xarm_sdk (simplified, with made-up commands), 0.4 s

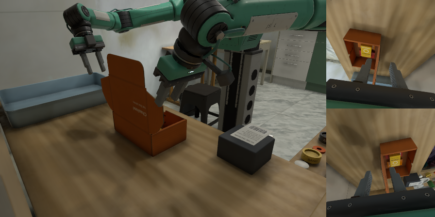R 754 -81 223, 0 50 -87, -100 1 1, 40. L 758 313 223, -1 -50 -86, 100 -1 0, 41. Base. Camera 1097 690 423, -59 -69 -41, -75 66 -2
right.set_servo_cartesian([754.0, -80.8, 222.9, 179.6, 29.7, -91.0])
right.set_gripper_position(312)
left.set_servo_cartesian([758.3, 313.4, 222.8, -179.7, 30.2, 89.7])
left.set_gripper_position(313)
base.move(0.0, 0.0, 0.0)

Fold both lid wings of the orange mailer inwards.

right.set_servo_cartesian([750.9, -54.2, 183.4, 179.5, 29.6, -91.0])
right.set_gripper_position(234)
left.set_servo_cartesian([751.7, 289.6, 183.1, -179.1, 30.1, 90.0])
left.set_gripper_position(236)
